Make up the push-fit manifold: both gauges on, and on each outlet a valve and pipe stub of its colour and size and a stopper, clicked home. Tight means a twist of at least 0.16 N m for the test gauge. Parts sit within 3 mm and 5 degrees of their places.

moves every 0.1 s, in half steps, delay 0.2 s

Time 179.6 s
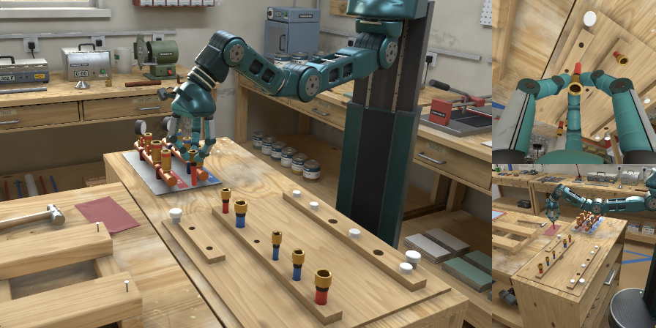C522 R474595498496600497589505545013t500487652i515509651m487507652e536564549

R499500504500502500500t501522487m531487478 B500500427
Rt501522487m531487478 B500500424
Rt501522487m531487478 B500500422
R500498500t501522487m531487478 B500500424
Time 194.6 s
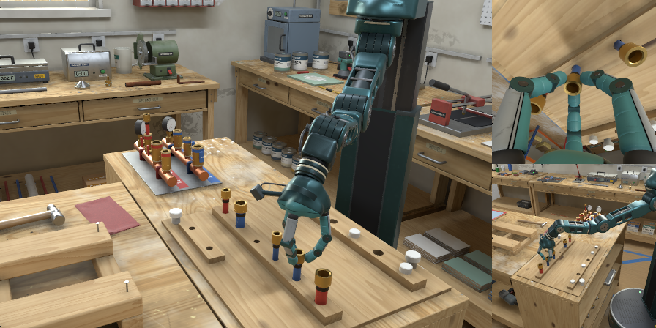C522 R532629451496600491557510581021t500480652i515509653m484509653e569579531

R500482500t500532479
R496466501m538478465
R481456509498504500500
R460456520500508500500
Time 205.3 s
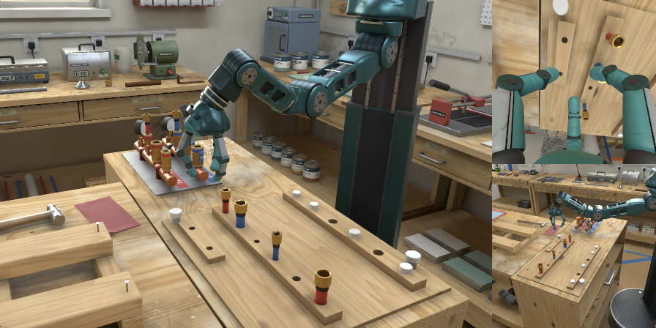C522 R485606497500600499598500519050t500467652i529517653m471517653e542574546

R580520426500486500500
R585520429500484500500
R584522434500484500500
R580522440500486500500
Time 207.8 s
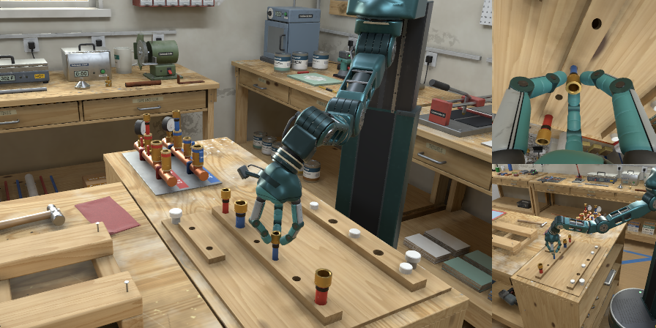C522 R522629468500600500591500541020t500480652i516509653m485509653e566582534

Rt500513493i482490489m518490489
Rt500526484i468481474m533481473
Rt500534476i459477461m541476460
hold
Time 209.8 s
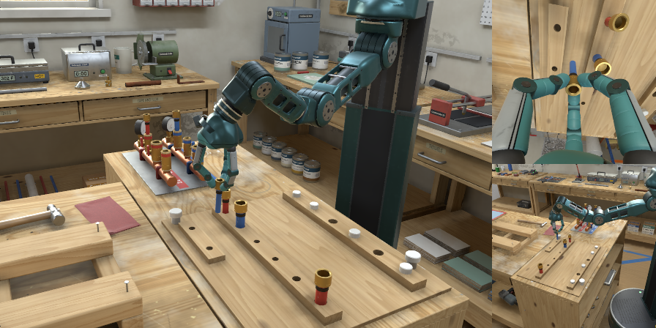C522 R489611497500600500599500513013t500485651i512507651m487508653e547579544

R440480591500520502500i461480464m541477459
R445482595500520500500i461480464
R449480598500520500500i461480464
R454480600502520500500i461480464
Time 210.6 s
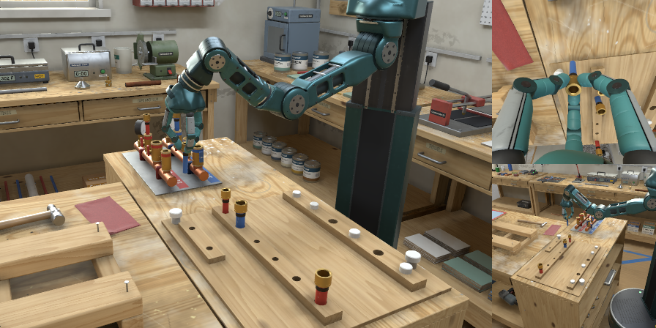C522 R466603536500600501599501484013t500485651i512507651m487508652e532580562

R475484607500522500500i461481464m541477459
R479484608500522500500t499529480i461481464m541477459
R483484609502522500500i461481464m541477459
R487484609502522500500i461481464m541477459
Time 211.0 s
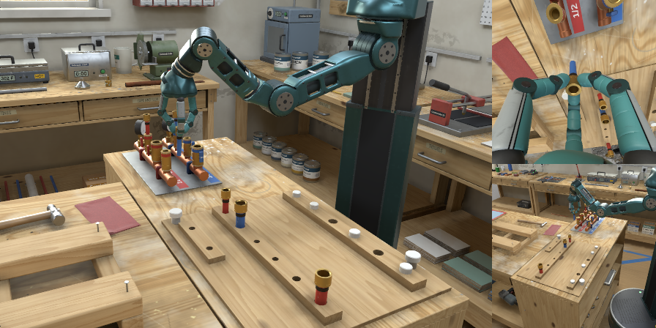C522 R460600558500600500595500469013t500485651i512507651m487508652e526581572

R491486608500522500500i460481464m541477459
R495486610500520500500t499529481i460481464m541477459
R501488609500520500500i460481464m542477458
R506490602500520500500i460481464m542477458
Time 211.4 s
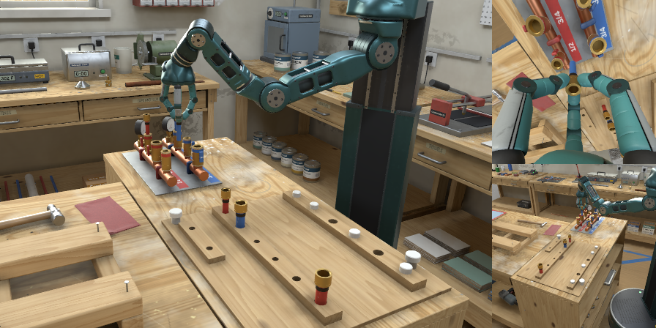C522 R457596580500600500589501455013t500485651i512507651m487508652e522581584

R508494586500518500500i460481464m542477458
R508496568500514500500i460481464m542477458
R506500546500508500500t499529481i460481464m542477458
R504502528500506498500t499529481i460481464m542477458
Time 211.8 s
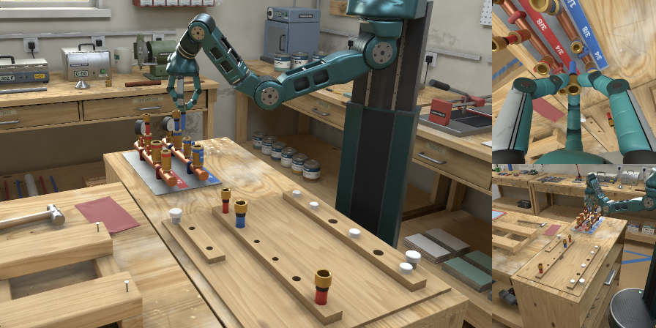C522 R458595600500600500582500443013t500485651i512507651m487508652e520583595

R502502512t499529481i460482464m542477458
Rt499529481i460482464m542477458
Rt499529481i460482464m542477458
Rt499529481i460482464m542477458
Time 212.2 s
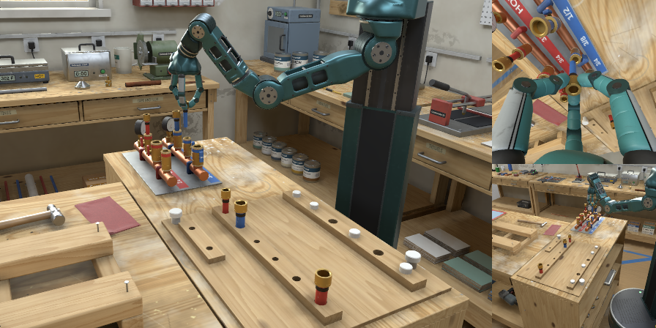C522 R458595605500600500580499440013t500485651i512507651m487508652e520583599

Rt499529481i460482464m542477458
Rt499529481i460482464
R502506500498500500500t499529481i460482464m542477457
R504520497493500497500t499529482i460482465m542477458
R504530497493500495500t499529482i460482465m542477458
R504532499493500497500t499529482i460482465m542477458
R502526500496500499500t499529481i460482464m542477457
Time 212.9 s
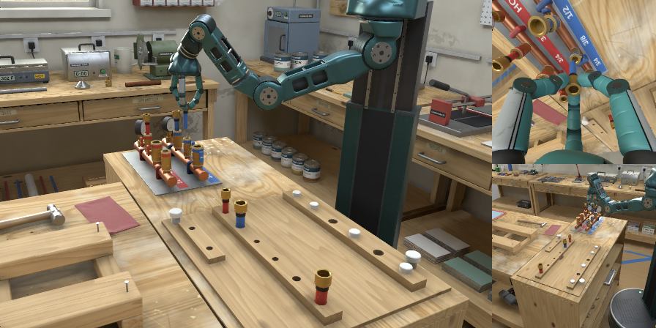C522 R459597605501600498580498441013t500485651i512507651m487508652e520584600

R500520500t499529481i460482465m542477457
R500518498t499529481i460482465m542477457
R500518500t499529481i460482465m542477457
R500518500t499529481i460482465m542477457
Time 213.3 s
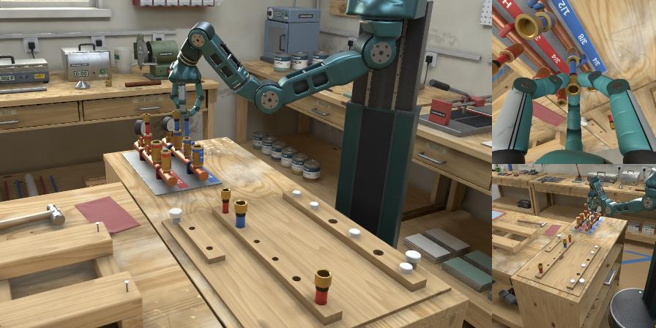C522 R459602605503600495580495441013t500484651i512507651m487508652e521587601

R500520500t499529481i460482465m542477457
R500524500t499529481i460482465m542477457
R500526500t499528481i460483465m542477457
R498526500t499528481i460483465m542477457
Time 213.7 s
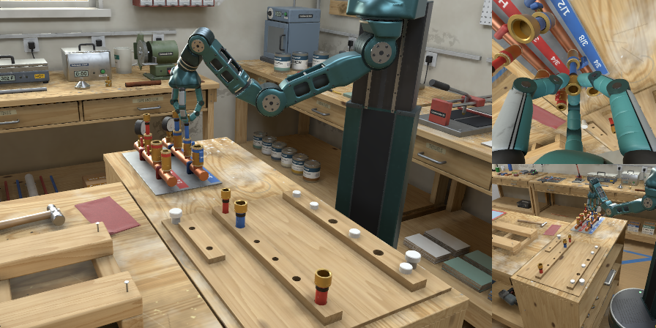C522 R459606605503600495580495441013t500484651i512507651m487508652e523589601

R500536500t499528482i460483466m542477458
R500538500t499528482i461483466m542477458
R498536500t500530479i462478464m540477462
R496530501
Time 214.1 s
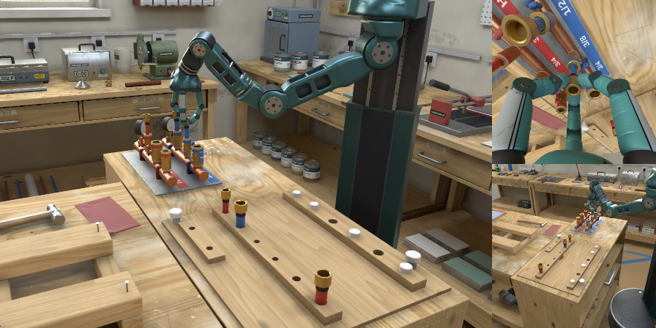C522 R459608605501600495580496441013t500485650i512507651m487508652e524591601

R496518501
R496508501
R498500500
R498496500
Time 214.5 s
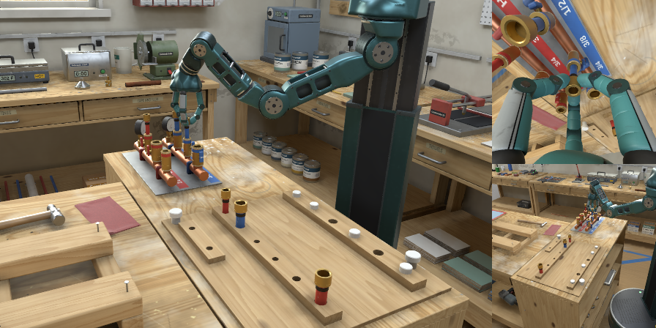C522 R459608605501600494580496441013t500485650i512507651m487508652e523591601

hold
R500496502
hold
hold
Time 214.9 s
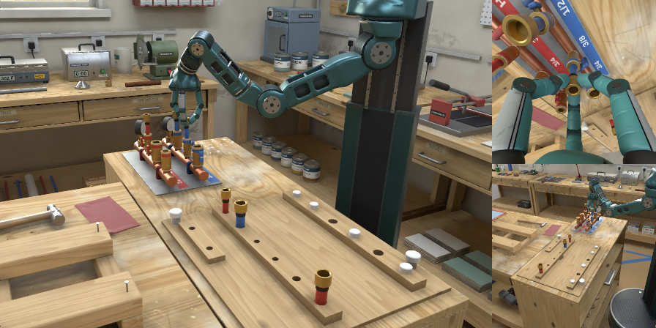C522 R459608605503600495580494441013t500485650i512507651m487508652e523590601

R498500500t500516491i478487485m524486484
R500502500t500499500i499500500m501500500
Ri501500500m499500500
Rt500499500i501500500m499501500
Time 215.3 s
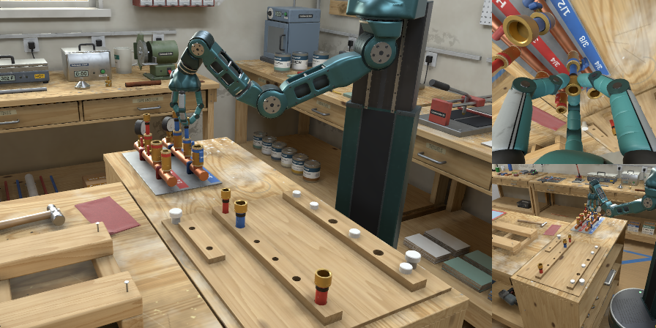C522 R459608605503600495580495441014t500484650i512507651m486508652e523590601

Rt500499499i501500499m499501499
R500500500t500498499i501501499m499501499
R500486500t500490501i510506500m491505500
R499470496500498500500t500484502i517510501m484509500
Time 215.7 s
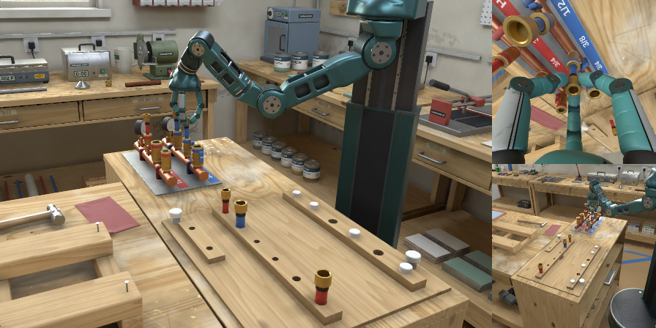C522 R459608605503600495580495441019t500482650i514508651m484509652e523590601

R494464475502492502500t500482502i517510501m484509500
R488468445502484502500t500489501
R484478413503474504500i505503500m495503500
R483488393503466506500m499501500
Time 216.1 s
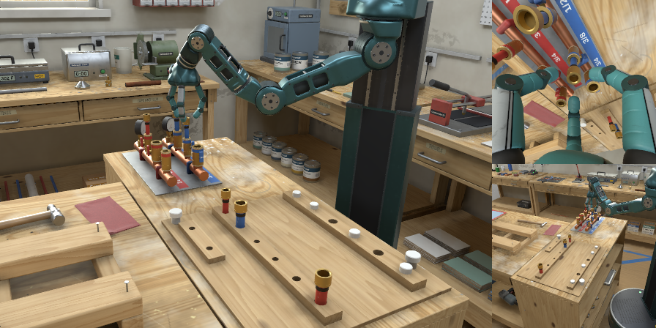C522 R458603602502600496582496444053t500465652i530517652m470517652e522587600

R486496385503464506500
R489498382501466506500
R496498383501466506500
R502498383501466506500
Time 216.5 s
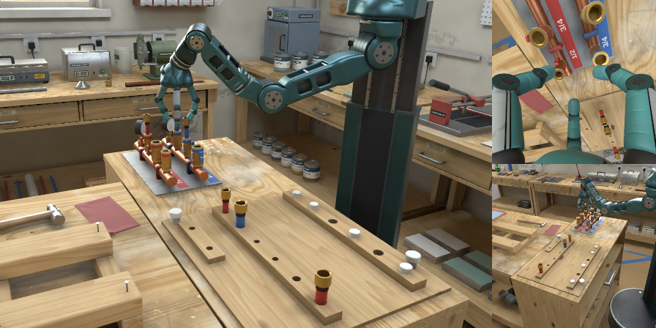C522 R455600580500600498593499464059t500462652i533519652m467519652e522584589

R506498382501468506500
R510500383499468506500
R516500385499468508500
R520502386499468508500
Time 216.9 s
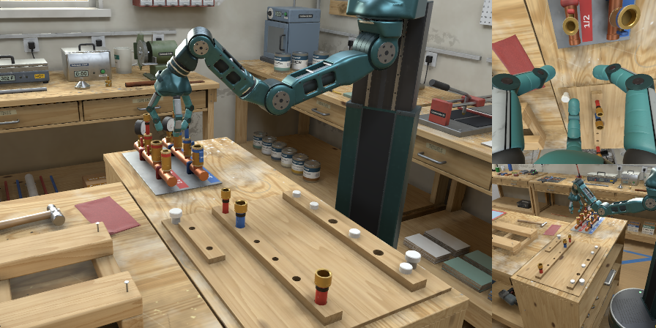C522 R455600556497600499599503487059t500462652i533519652m467519652e524581577

R526502385499468506500
R530502387499470506500
R535502388497470507500
R537504392497470507500
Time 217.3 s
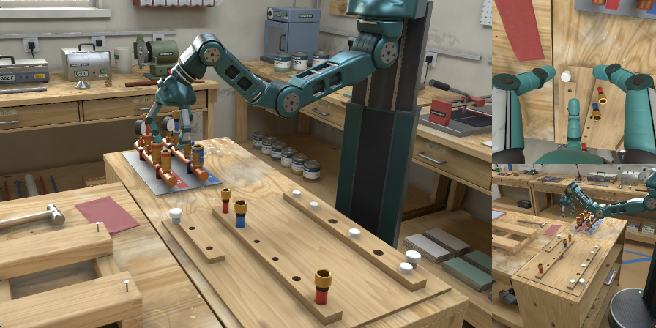C522 R460600532493600497599508510059t500462652i533519652m467519652e529580566

R543504393497472505500
R548504394497472507500
R552504396497472507500
R554504399497472507500
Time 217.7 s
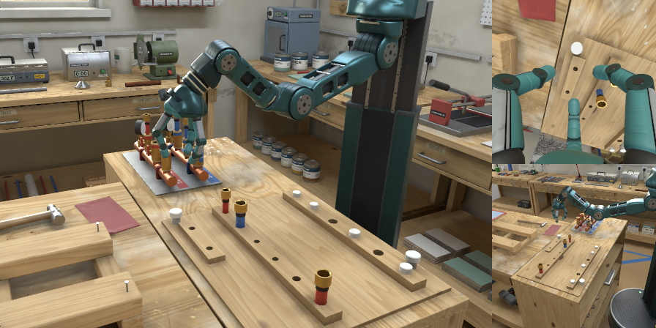C522 R468601510489599494595512529059t500462652i533519652m467519652e535578556

R559504401497472505500
R563506402497472505500
R567506406497474505500
R572508407495474505500
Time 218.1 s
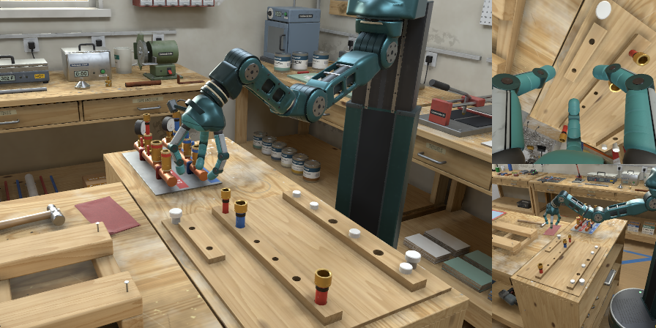C522 R480602489487599490586516548059t500462652i533519652m467519652e542577548

R574508411495474505500
R577510414497474505500
R579510418497474505500
R584510419494474503500
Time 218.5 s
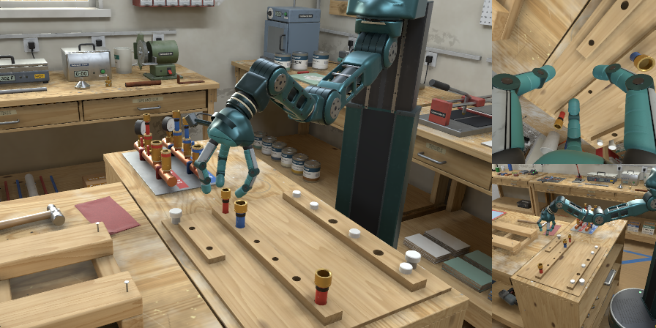C522 R495604470486598485575521562059t500462652i533519652m467519652e551577541

R586512423494474503500
R587514427494476503500
R591516431494476503500
R592518434494476503500
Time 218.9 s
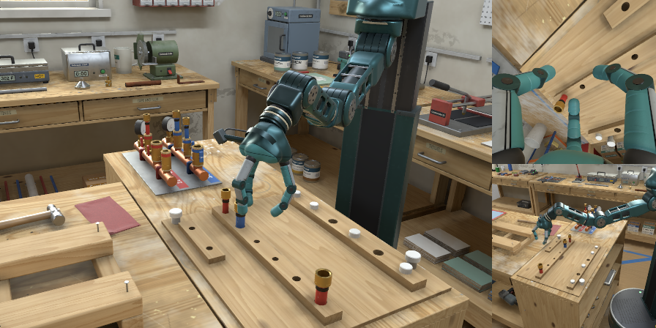C522 R512606454487597479562524575059t500462652i533519652m467519652e559576535

R593522440494478503500
R587526447494480503500
R573530457494482501500
R554530470496486501500
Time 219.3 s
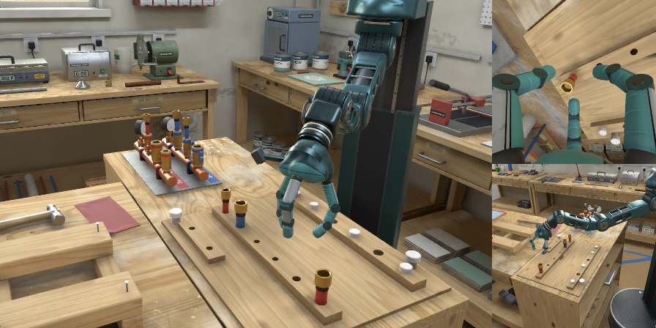C522 R532610441488596474549528583059t500462652i533519652m467519652e569576530

R532526483498492500500
R517522494498496500500
R506512499
hold
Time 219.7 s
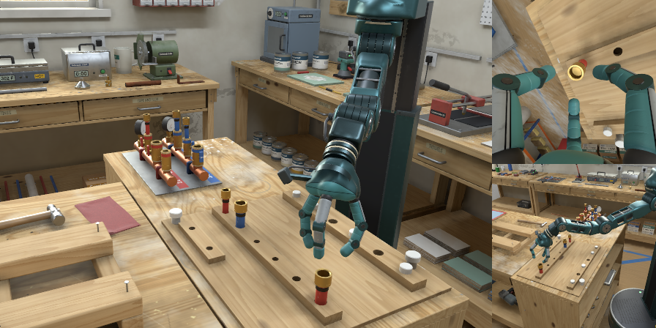C522 R542616435490595471541530586059t500462652i533519652m467519652e574578529

hold
hold
R487500510502504500500
R473500522504508499500
R455498539506514497500
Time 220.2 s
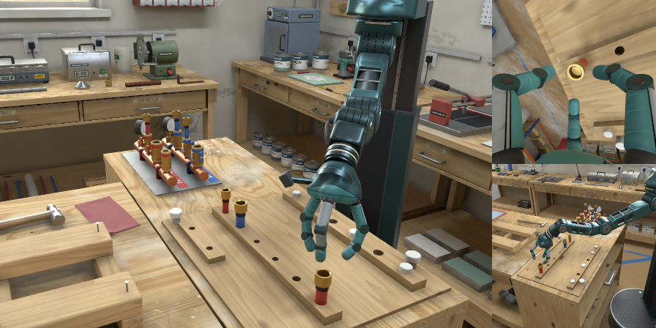C522 R542617435490595470541531586059t500462652i533519652m467519652e575580529

R443496553508518497500
R431496568510524497500
R427498581510526497500
R428496589509530495500
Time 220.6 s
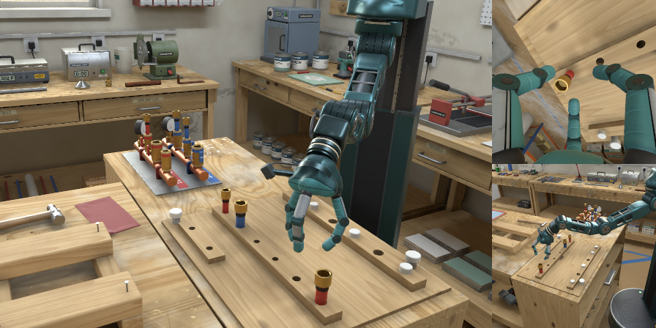C522 R532616444489596476550527582059t500462652i533519652m467519652e571582532

R433496594509530495500
R439496596509532493500
R443498599509532493500
R448498602509534491500
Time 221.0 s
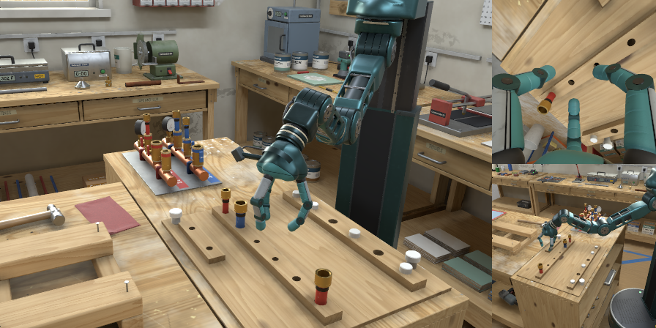C522 R518616463488598484567520571059t500462652i533519652m467519652e565588537

R454498605509534491500
R463498606507534491500
R470500601507532491500
R480502586505528491500
